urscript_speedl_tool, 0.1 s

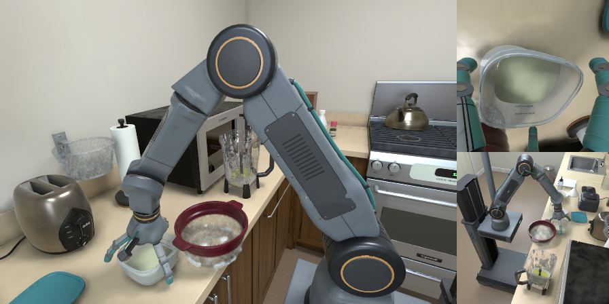R -231 470 488, -18 97 18, -70 -25 67, 142, tips 0 -97 137, 84 49 137, -84 49 137. Camera 511, -1 35 94, 100 4 0

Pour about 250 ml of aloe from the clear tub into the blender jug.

speedl(in_tool([0.000, 0.009, -0.085, 0.00, 0.00, 0.00]), a=5)
rq_move(0)
set_thumb([0.000, 0.000, 0.000])
set_index([0.000, 0.000, 0.000])
set_middle([0.000, 0.000, 0.000])
